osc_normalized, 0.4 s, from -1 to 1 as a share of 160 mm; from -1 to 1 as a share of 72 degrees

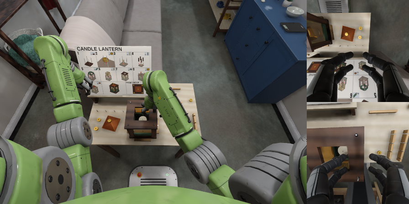R 410 -4 1017, 0 1 -100, -2 -100 -1, 55, tips 19 -35 147, 18 35 146, -18 35 147, -18 -35 146. L 493 349 1097, 0 0 -100, 5 100 0, 21, tips 18 19 147, 18 -18 146, -18 -19 147, -18 19 147. Base. Camera 101 1 1658, 50 0 -87, 0 -100 0

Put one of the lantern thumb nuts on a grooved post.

[-0.239, -0.490, -0.024, -0.006, 0.000, -0.065, 0.12, 0.000, 0.000, 0.000, 0.000, 0.000, 0.000, 0.000, 0.000, 0.000, 0.000, 0.000, 0.000, -0.003, -0.001, 0.002, 0.000, 0.000, 0.000, 0.66, 0.000, 0.000, 0.000, 0.000, 0.000, 0.000, 0.000, 0.000, 0.000, 0.000, 0.000, 0.000, 0.000, 0.000, 0.000]
